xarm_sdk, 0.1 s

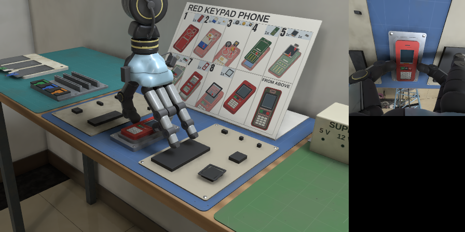R 667 -210 28, -1 -2 -100, -32 -95 2, 49, tips 0 -38 162, 30 118 163, 0 34 161, -30 117 163. Camera -11 -569 398, 84 36 -41, 40 -92 3
arm.set_servo_cartesian([667.5, -209.8, 27.8, 178.7, 0.4, -18.9])
arm.set_gripper_position(272)
arm.move_thumb(0.0, -37.8, 161.9)
arm.move_index(30.3, 117.8, 163.1)
arm.move_middle(0.0, 34.2, 161.0)
arm.move_ring(-30.3, 117.0, 163.4)

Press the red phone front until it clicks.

arm.set_servo_cartesian([667.1, -210.0, 33.7, 178.7, 0.4, -18.9])
arm.set_gripper_position(282)
arm.move_thumb(0.0, -37.8, 160.8)
arm.move_index(30.3, 123.1, 158.6)
arm.move_middle(0.0, 35.5, 162.6)
arm.move_ring(-30.3, 122.7, 159.4)
